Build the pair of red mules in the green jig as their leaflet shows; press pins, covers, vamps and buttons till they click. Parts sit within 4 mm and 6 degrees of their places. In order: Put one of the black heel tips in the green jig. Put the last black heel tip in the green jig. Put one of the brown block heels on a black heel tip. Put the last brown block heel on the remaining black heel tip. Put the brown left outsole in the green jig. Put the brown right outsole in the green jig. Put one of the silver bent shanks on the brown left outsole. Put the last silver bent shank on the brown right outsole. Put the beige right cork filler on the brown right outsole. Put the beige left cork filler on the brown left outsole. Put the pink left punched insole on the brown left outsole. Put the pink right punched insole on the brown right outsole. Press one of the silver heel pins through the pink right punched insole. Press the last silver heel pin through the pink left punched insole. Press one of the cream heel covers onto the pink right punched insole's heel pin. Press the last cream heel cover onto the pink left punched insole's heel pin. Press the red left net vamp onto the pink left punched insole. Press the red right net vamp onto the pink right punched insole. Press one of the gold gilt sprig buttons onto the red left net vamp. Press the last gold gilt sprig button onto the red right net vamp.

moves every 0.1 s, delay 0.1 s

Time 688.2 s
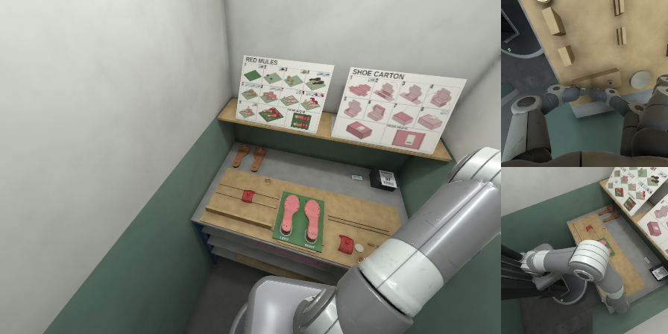C547 R662714308500600500560500580011t500482658i530624658m500516660r470623659e609562302

Rt500504500m500495500
Rt500498500m500495500
Rt500500499m500499499
Rt500501498i500497503m500498498r500499501
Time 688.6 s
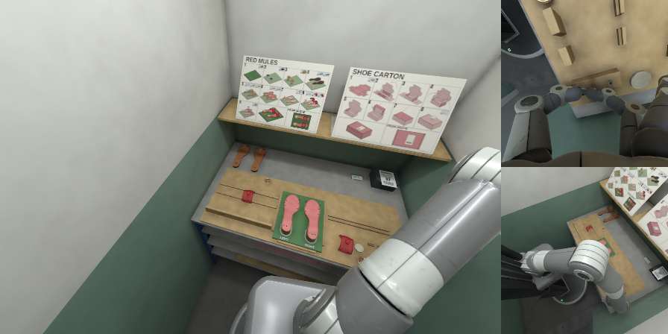C547 R662714308500600500560500580005t500483659i530625657m500511661r470624658e609562302

Ri500494505r500497503
Rt500503499i500493506m500498499r500496503
Ri500494505r500496503
Ri500494504r500497503
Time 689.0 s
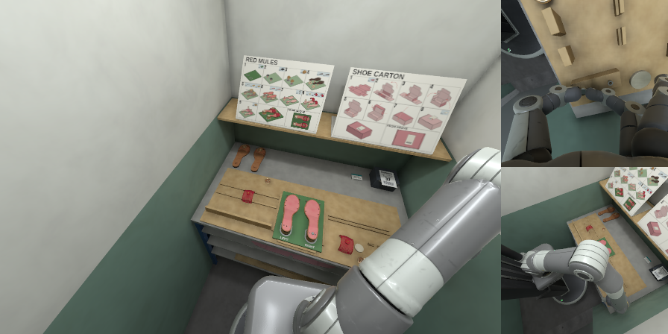C547 R662714308500600500560500580006t500483658i530619662m500512660r470620661e609562302

Rt500502499m500497499r500494504
R500499500
R500496500
R500492500
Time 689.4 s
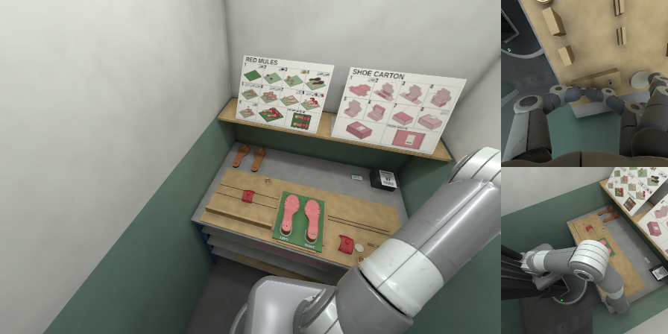C547 R662714308500600500560500580005t500483658i530613665m500512660r470614665e609562302

R500490500
R501489500
R500488500
R496487501
